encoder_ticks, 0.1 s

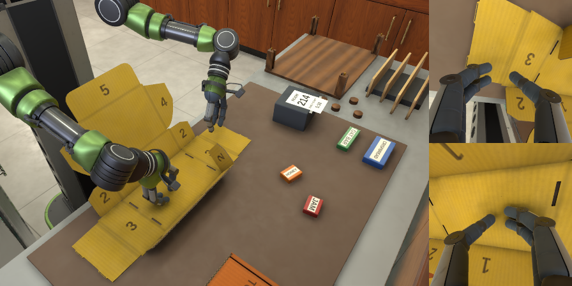R joints -16 16 56 56 -76 78, 496 22 34, -4 23 -97, 19 -95 -24, 14, tips 0 -17 145, 12 14 146, -12 14 146. L joints 30 -10 93 52 -88 80, 403 274 63, 13 -18 -98, 42 -88 22, 27, tips 0 23 145, 12 -22 147, -12 -22 147. Torso joints 757. Base. Camera 995 -259 733, -54 49 -68, 67 74 0
1871,2234,2690,2683,1178,2938,14,0,-17,145,12,14,146,-12,14,146,2393,1934,3108,2645,1047,2956,27,0,23,145,12,-22,147,-12,-22,147,757,0,0,2048

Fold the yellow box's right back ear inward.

1872,2241,2656,2690,1192,2915,35,0,-17,146,12,36,151,-12,34,152,2505,1889,3108,2657,892,2805,27,0,22,146,12,-22,147,-12,-22,147,756,0,0,2048
